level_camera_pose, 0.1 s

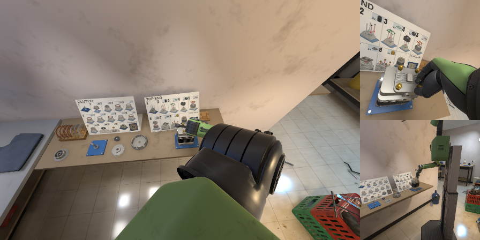R 80 681 409, -4 100 1, 37 0 93, 10, tips 15 34 125, 23 59 126, 7 59 126, -10 40 66. Base. Head -49 54. Camera 892, 0 81 58, 100 0 0
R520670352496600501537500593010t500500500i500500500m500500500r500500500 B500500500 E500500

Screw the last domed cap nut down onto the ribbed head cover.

R520670352496600501537500593000t503529487i498486494m499487493r500500497
